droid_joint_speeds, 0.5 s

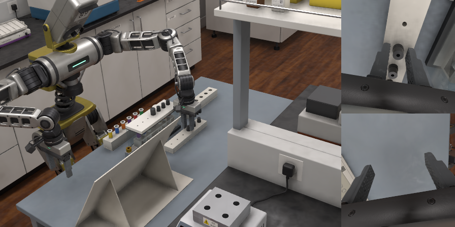R joints 121 78 -123 110 -85 86 -59, 380 -380 121, 0 0 -100, -100 0 0, 80. L joints 96 30 -112 76 -80 73 -46, 531 177 47, 0 0 -100, -100 0 0, 26. Torso joints 413. Base. Camera 1506 -1112 1071, -55 66 -51, 79 60 -7

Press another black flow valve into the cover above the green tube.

[0.00, 0.00, 0.00, 0.00, 0.00, 0.00, 0.00, 0.27, 0.00, 0.00, 0.00, 0.00, 0.00, 0.00, 0.00, 0.94, 0.000, 0.000, 0.000, 0.000]
